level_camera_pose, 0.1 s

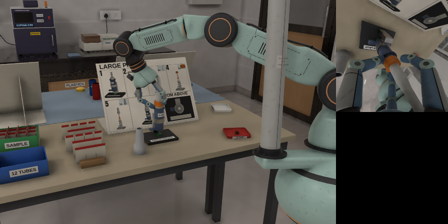R -34 400 1201, 45 89 13, 86 -46 22, 42, tips 0 -27 146, 26 15 146, -26 15 146. Base. Camera 555, 0 35 94, 100 -1 0
R492600550545589513586454522042t500500500i500500500m500500500 B500500500

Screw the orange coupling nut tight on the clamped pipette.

R492600550544589514585454525044t500497499i501501500m498501500
